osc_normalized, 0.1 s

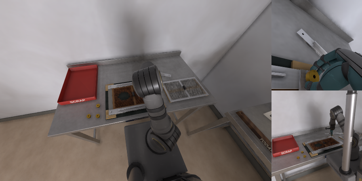R 521 -97 42, 0 0 -100, 82 -57 0, 21, tips 13 22 104, 20 55 105, 5 56 105. Base. Head -12 54. Camera 11 144 630, 57 -12 -81, -20 -98 0

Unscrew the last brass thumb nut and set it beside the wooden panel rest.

[0.002, 0.003, 0.003, 0.000, 0.000, 0.000, 0.84, 0.000, 0.000, 0.000, 0.000, 0.000, 0.000, 0.000, 0.000, 0.000, 0.000, 0.000, 0.000, 0.000, 0.000]
